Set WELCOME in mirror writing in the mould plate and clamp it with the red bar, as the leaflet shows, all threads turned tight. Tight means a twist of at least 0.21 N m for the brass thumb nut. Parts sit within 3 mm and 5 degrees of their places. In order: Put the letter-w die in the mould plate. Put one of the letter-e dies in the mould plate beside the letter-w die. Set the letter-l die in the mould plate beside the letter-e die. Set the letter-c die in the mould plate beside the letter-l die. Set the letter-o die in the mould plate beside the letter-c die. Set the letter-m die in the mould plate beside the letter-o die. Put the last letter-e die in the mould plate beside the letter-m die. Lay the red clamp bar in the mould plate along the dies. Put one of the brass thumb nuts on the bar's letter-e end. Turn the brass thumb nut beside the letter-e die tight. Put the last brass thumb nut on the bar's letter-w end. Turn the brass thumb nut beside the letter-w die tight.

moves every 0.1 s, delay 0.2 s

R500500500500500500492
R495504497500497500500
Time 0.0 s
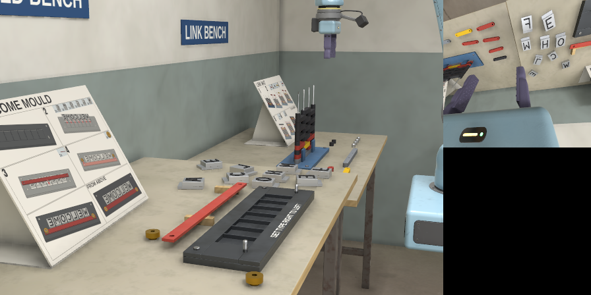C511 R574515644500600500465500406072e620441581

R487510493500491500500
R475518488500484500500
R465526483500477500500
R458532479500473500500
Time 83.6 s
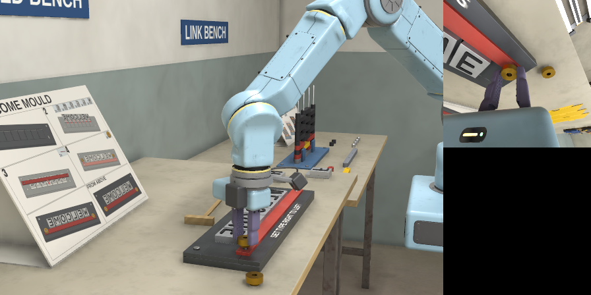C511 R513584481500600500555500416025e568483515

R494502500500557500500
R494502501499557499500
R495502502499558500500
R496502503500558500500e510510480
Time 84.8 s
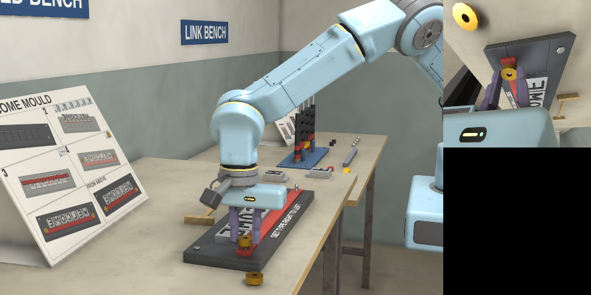C511 R509584485500600500408500539025e579492494

R506503501500557500500
R506503499499557500500
R506503498500557500500e515522479
R506503498500548499500e515528478
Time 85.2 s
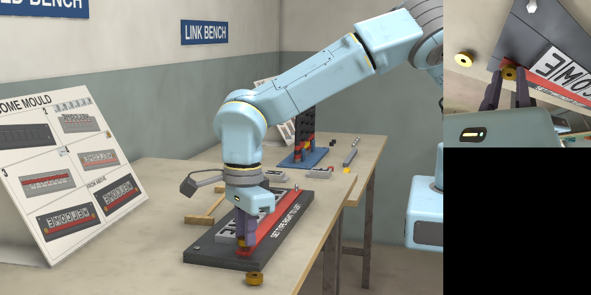C511 R511584487500600500481500598025e586499484

R504503497500536500500e514534478
R503503497500520500500e509526485
hold
hold
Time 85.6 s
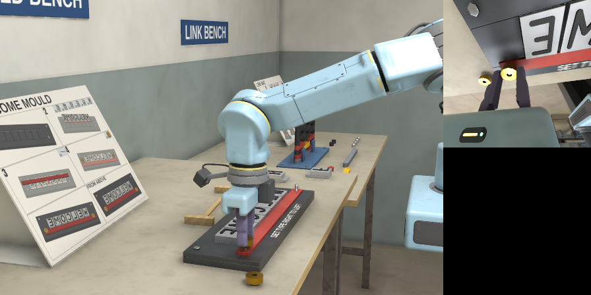C511 R513584487500600500539500592025e590508478

hold
R500500500
hold
hold
hold
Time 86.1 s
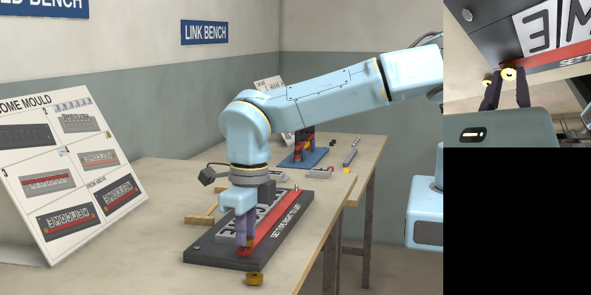C511 R513584487500600500545500589025e591510476

R500500499500500500513
hold
hold
hold
R500501500500497500500
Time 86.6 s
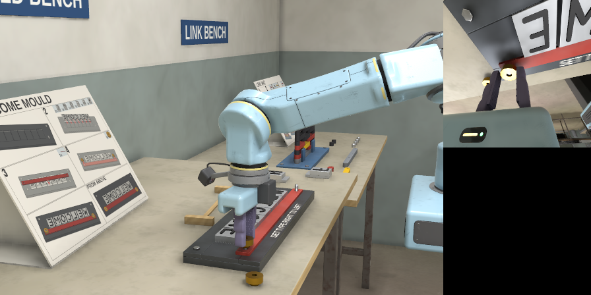C511 R513584487500600500545500589033e591510476

R500502502500488500500
R498502504499475500500
R495501503499460500500
R492500501500450500500
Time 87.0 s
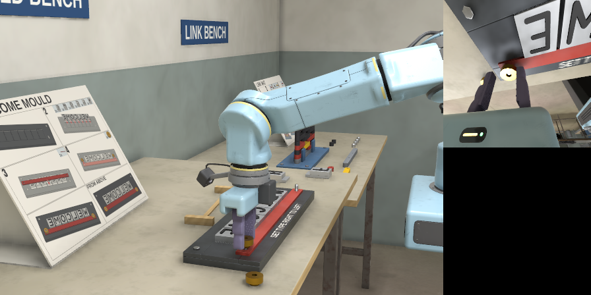C511 R513584487500600500538500593038e591510477

R492500499500445500500
R492499498500444500500
R493499496500445501500
R493500494500445501500
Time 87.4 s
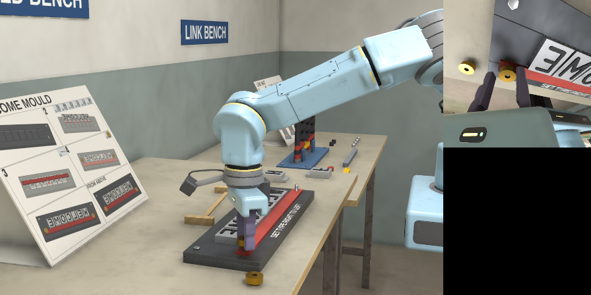C511 R510585488500600500469500595038e586502483

R495500492500443500500e489490514
R497499492500444500500e490492512
R499500492500445500500e491491513
R500500492500445500500
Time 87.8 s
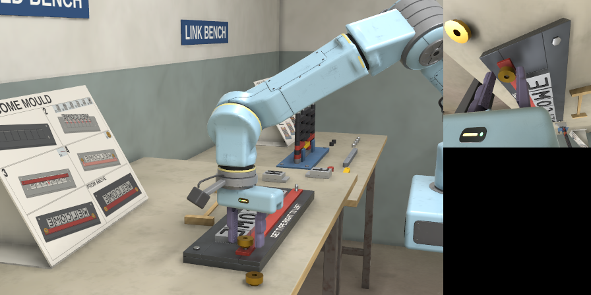C511 R508585485500600500408500540038e581497490

R502500492500446500500
R504499492500445500500
R505500493501445500500
R506500495500444500500
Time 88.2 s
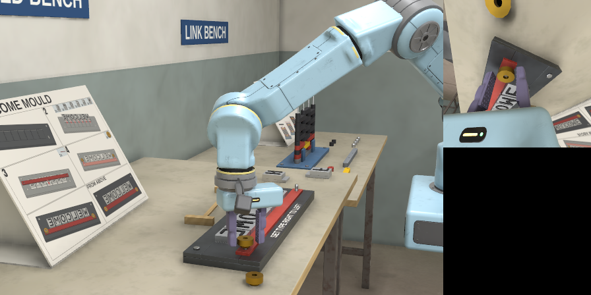C511 R508585482500600500409500460038e577492496

R508500496500444500500
R508499498500445500500
R509500500500445500500
R508500502500446500500
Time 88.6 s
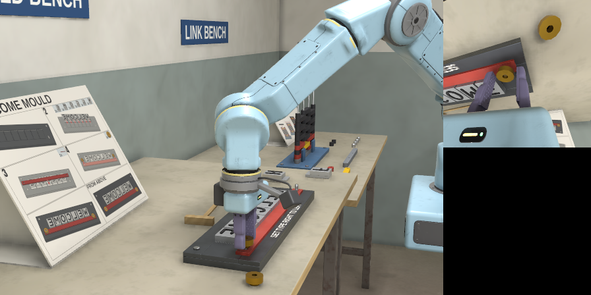C511 R510585479500600500469500405038e574488502

R508500503500445501500
R508500505500444501500
R506499507500445500500e493493517
R504500508500445500500
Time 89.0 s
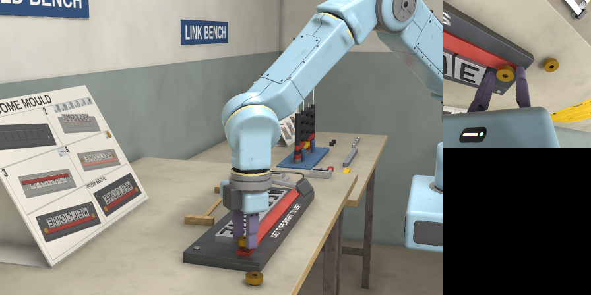C511 R514585480500600500550500413038e571484510

R503500507500445500500
R501500509500444500500
R500500509500444500500
R498500509500445500500
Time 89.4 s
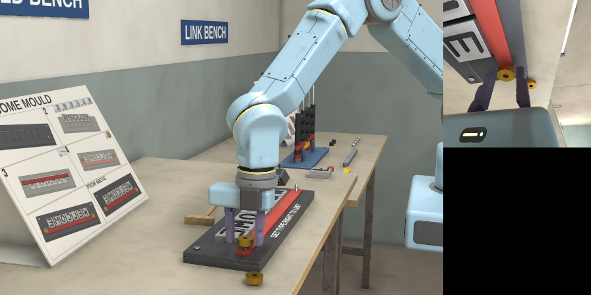C511 R516585483500600500598500478038e568481518

R496500508500446500500
R494501506500447500500
R494501502500457500500
R494501499500469500500
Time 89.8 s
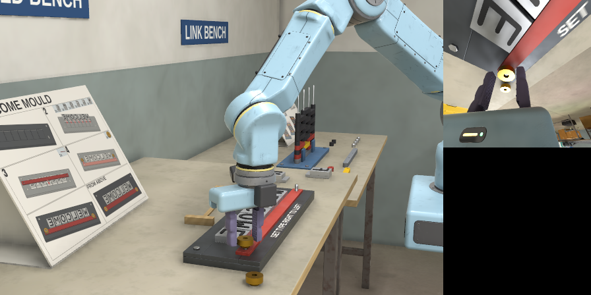C511 R515585487500600500575500566038e561482530

R497501499500485500500
R499501500500496500500
hold
hold
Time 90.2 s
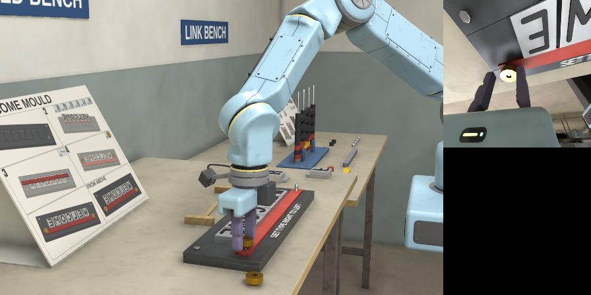C511 R513585487500600500545500589038e559484532

R501500499500512500478
R502500498500526500500
R503500496500539500500
R504500494500550500500e512495480
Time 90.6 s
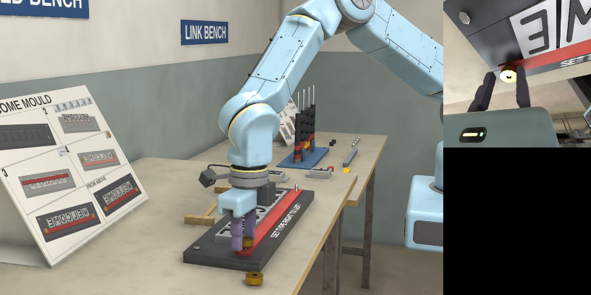C511 R513585487500600500551500586037e559484531

R503500493499555500500e514496478
R502500492500556500500e513498479
R500500492500557500500
R499500492500557500500
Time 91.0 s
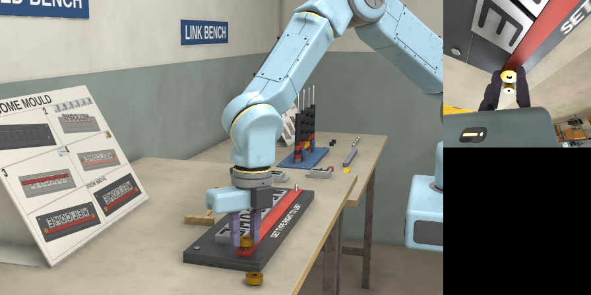C511 R515585485500600500597500525025e565482522

R497500492500556501500
R496500493500557501500
R495500494500557500500
R494500495500557500500
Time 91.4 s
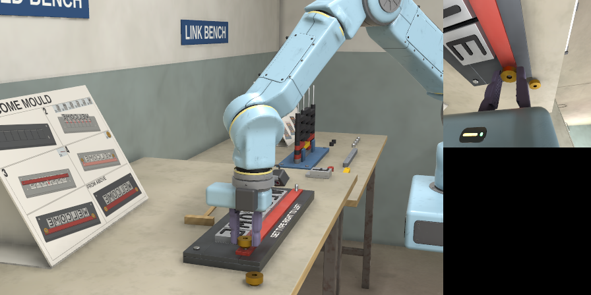C511 R515585483500600500589500454025e568482516

R493500496500557501500
R493500497500556500500e510509479
R493500499500556500500
R493500500500556501500
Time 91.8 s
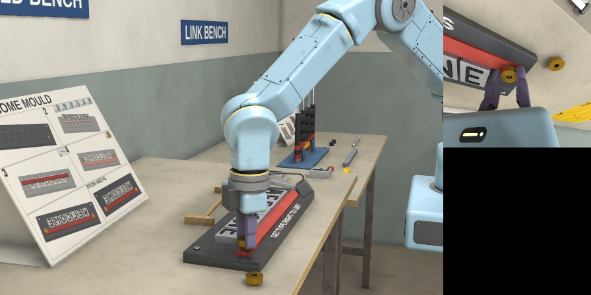C511 R513585481500600500525500403025e572485508

R493500502500557500500
R494500503500557500500
R495500504500555500500
R496500505500556500500
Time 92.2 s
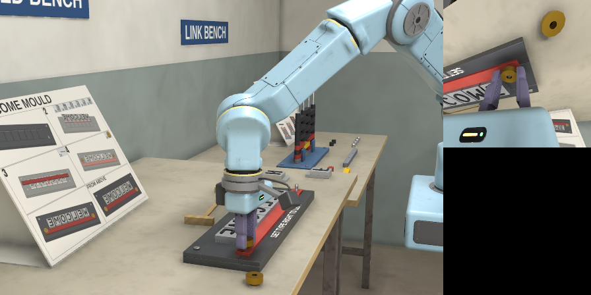C511 R510585481500600500435500424025e576490499

R498500505500557500500
R499500505500556500500e511512483
R501500505500555500500e511514482
R502500505500555500500
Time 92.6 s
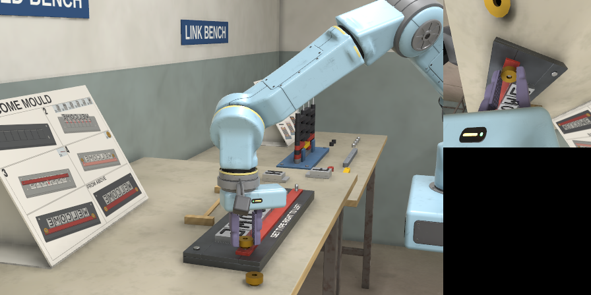C511 R509585484500600500400500497025e580494492

R504500505500556500500
R505500504500556500500
R506501502500556499500
R507501501500556499500
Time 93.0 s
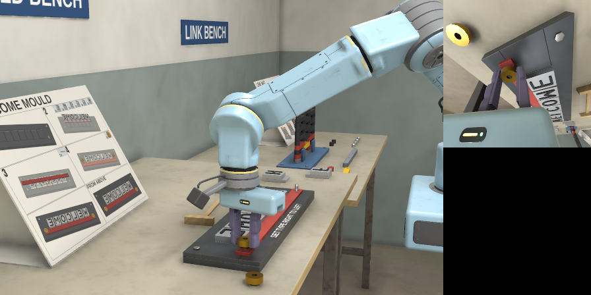C511 R509585486500600500431500572025e584500485

R507501500500555500500
R507501498500554500500
R506501497499543499500e510519487
R505501497499531500500e509519488
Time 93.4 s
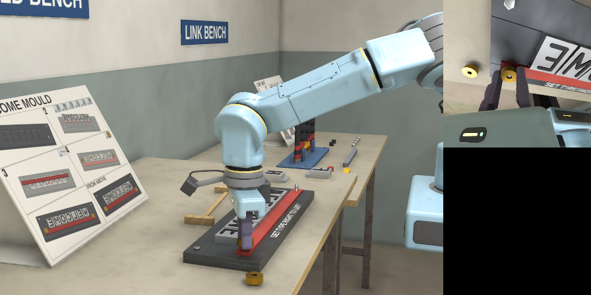C511 R511585487500600500498500600025e588505480

R503501497500516500500e506512493
hold
hold
hold
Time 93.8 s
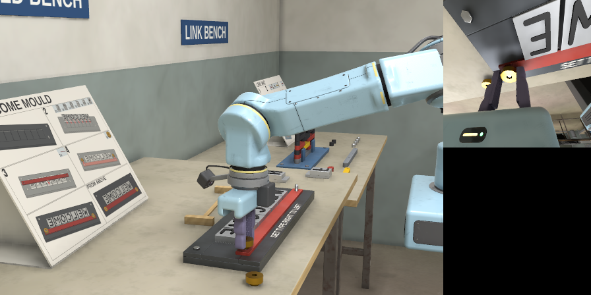C511 R513585487500600500545500589025e591512476

R500500500500500500500
hold
hold
hold
R500500500500500500500
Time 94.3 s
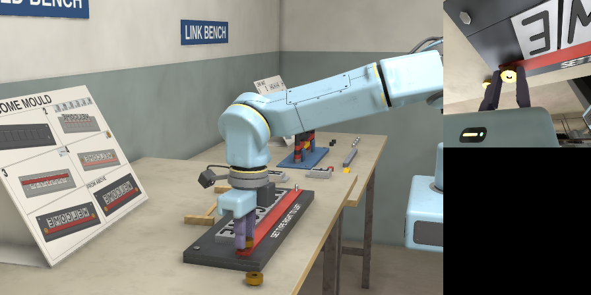C511 R513585487500600500546500589025e591513476

hold
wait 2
R500500500500500500513
hold
hold
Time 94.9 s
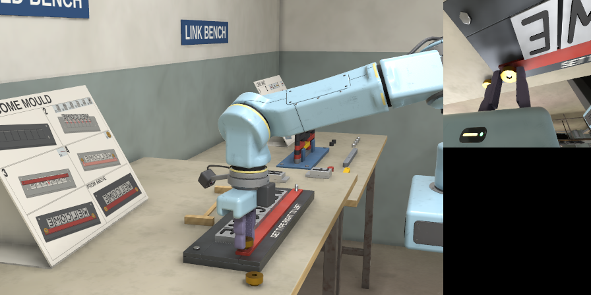C511 R513585487500600500547500588025e591513476

hold
R500500500500496500500
R500499502500485500500
R499498504500473500500
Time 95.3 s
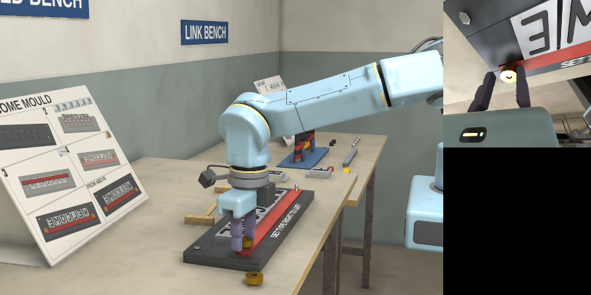C511 R513585487500600500546500589038e591513476

R496498503499460500500
R493499501500450500500
R491500499500445500500
R491500497500445500500
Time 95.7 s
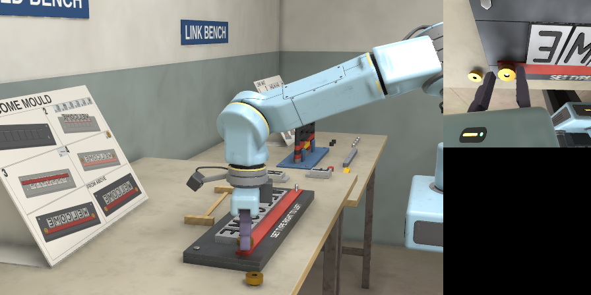C511 R511585488500600500490500599038e588505480

R492499496500444500500
R494499494500445500500e489488514
R496499493500445500500e490490513
R497500492500446500500
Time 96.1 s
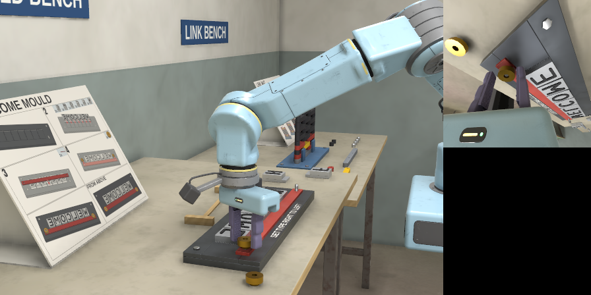C511 R508585486500600500419500558038e582499487

R498500492500445500500
R500500492500445500500
R503500492500444500500
R504499492500445500500
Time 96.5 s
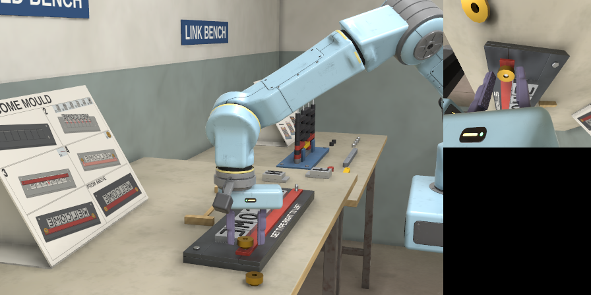C511 R507585483500600500401500490038e579495492

R505500493500445500500
R506500495500445500500
R508500497500445500500
R508499498500445500500e496490512
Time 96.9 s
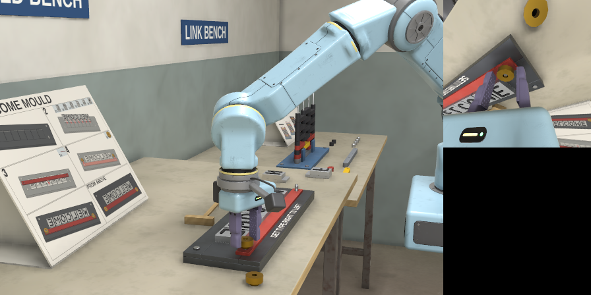C511 R509585480500600500441500419038e576490499

R509500500500445500500
R509500501500444501500
R507500504500445501500
R507500505501445500500
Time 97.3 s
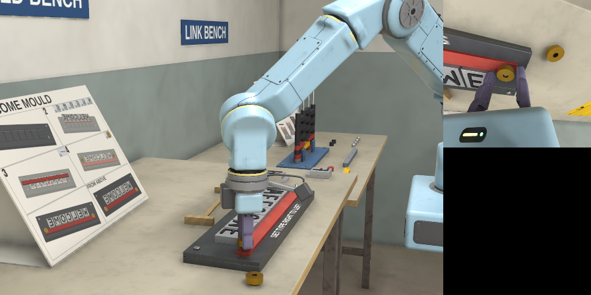C511 R513585479500600500521500402038e573486505

R506500506501445500500
R505500507500446500500
R503500508500446500500
R501500509500445500500
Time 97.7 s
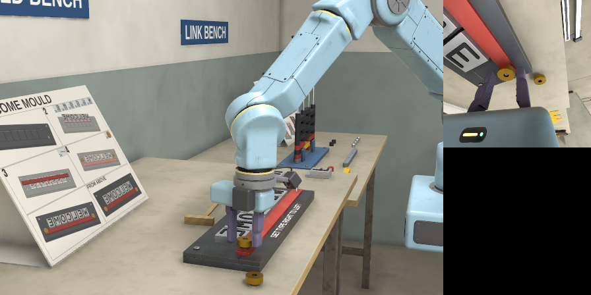C511 R516585482500600500591500459038e569481515

R499500509500444500500
R498500509500445500500
R496500508500444500500e489502519
R495500506500447500500
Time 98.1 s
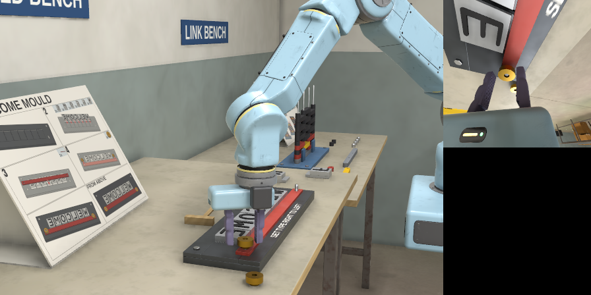C511 R516585486500600500592500540038e564481525

R494501502500457500500
R494501500500470500500
R496501499500485500500
hold
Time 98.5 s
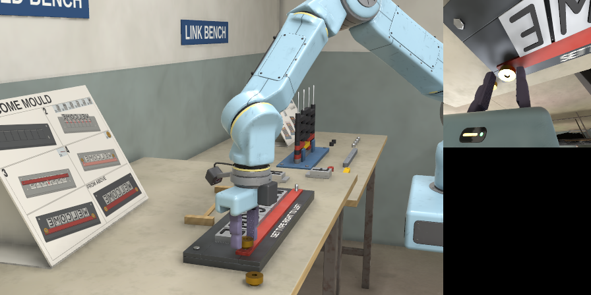C511 R513585487500600500549500587038e560483531

hold
R500500500500502500478
R501500499500512500500
R502500497500524500500
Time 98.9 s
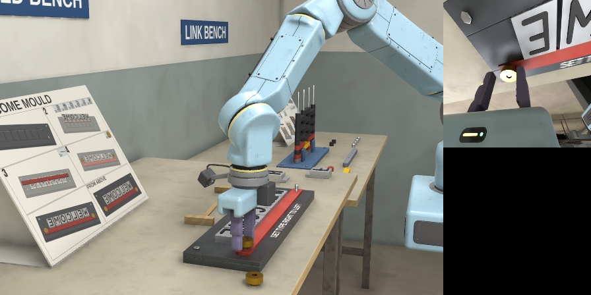C511 R513585487500600500545500589038e560483531

R504500496500539500500
R504500495499550500500
R503500494499555500500
R502500493500556500500
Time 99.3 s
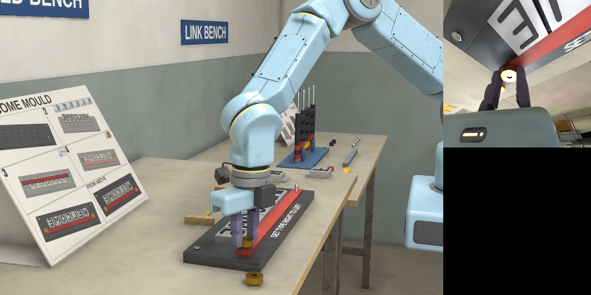C511 R514585486500600500585500553025e563482526

R500500492500556500500e513500477
R499500492499556500500e512502477
R497500493499556500500
R496500493500555500500
